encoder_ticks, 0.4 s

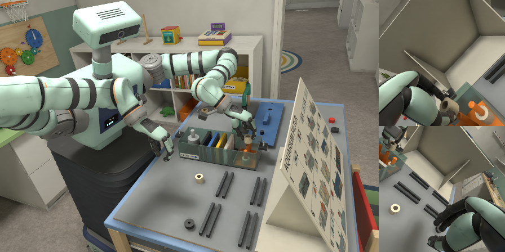R joints 153 74 -112 140 101 -79 121, 460 -133 920, 0 0 -100, 100 0 0, 17, tips 12 24 105, 20 54 105, 5 55 106. L joints 100 57 -70 117 79 -113 129, 606 112 864, 23 4 -97, -96 -18 -23, 10, tips 13 -23 104, 13 -54 105, 6 -37 53. Torso joints 96. Base. Camera 886 -554 1364, -52 68 -52, 83 55 -11
3786,2893,775,3643,3195,1144,3424,17,12,24,105,20,54,105,5,55,106,3187,2694,1255,3382,2945,766,3517,10,13,-23,104,13,-54,105,6,-37,53,96,0,0,2048

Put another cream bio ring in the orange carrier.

3785,2893,776,3642,3195,1144,3424,17,13,25,105,20,54,105,5,54,106,3183,2692,1257,3371,2961,776,3503,0,14,-33,102,14,-44,102,6,-37,54,96,0,0,2048
